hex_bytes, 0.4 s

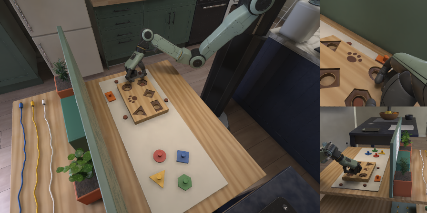R -100 690 747, 16 97 -21, -80 0 -60, 23, tips 22 27 129, 23 86 130, 8 52 90, -14 49 79. Base. Camera 748, 4 78 62, 100 -6 0

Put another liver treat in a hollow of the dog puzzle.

4E4B3574A7B77E48E4CB2800800800800800800800800800800800800800800800
